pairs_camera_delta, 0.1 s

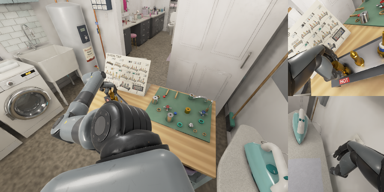R 519 464 147, 0 74 67, 92 -27 30, 34, tips 17 21 123, 26 72 125, 6 72 125, -15 72 121. L -248 -12 878, -2 72 69, -61 54 -58, 34, tips 17 -22 124, 26 -72 124, 6 -73 125, -13 -42 56. Base. Head 77 43. Camera 1550, 0 -74 -68

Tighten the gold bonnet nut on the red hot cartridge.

R: position x=+0 y=+0 z=+0 grip=+1 thumb thumb_x=+0 thumb_y=+0 thumb_z=+0 index index_x=+0 index_y=+0 index_z=+0 middle middle_x=+0 middle_y=+0 middle_z=+0 ring ring_x=+0 ring_y=+0 ring_z=+0 | L: position x=+3 y=-2 z=+1 rotation rx=+0.8 ry=-19.6 rz=-18.0 grip=+12 thumb thumb_x=+0 thumb_y=+6 thumb_z=+0 index index_x=+1 index_y=-6 index_z=+0 middle middle_x=+0 middle_y=-6 middle_z=-1 ring ring_x=+0 ring_y=+1 ring_z=+5 | base forward=+0 left=+0 turn_left=+0.0
